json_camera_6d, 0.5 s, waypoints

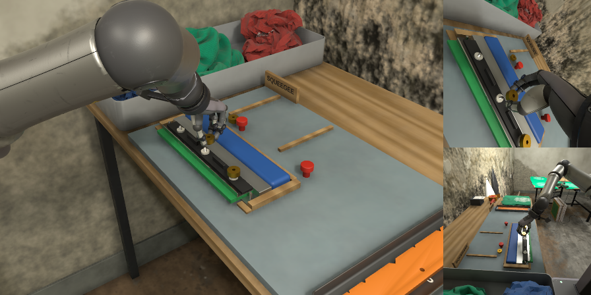R -27 -21 920, 3 83 56, 60 -47 65, 19, tips 11 23 104, 20 55 105, 5 54 105, -9 37 46. Base. Camera 582, -3 -82 -57
{"arm": {"position": [-0.027, -0.021, 0.920], "rotation": [-0.802, -0.316, 0.507, 0.596, -0.467, 0.653], "gripper": 0.019, "thumb": [0.011, 0.023, 0.104], "index": [0.020, 0.055, 0.105], "middle": [0.005, 0.054, 0.105], "ring": [-0.009, 0.037, 0.046]}, "base": [0.000, 0.000, 0.000]}

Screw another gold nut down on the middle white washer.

{"arm": {"position": [-0.035, -0.018, 0.923], "rotation": [-0.823, -0.302, 0.482, 0.567, -0.478, 0.670], "gripper": 0.004, "thumb": [0.012, 0.036, 0.101], "index": [0.019, 0.050, 0.104], "middle": [0.005, 0.049, 0.103], "ring": [-0.009, 0.037, 0.046]}, "base": [0.000, 0.000, 0.000]}
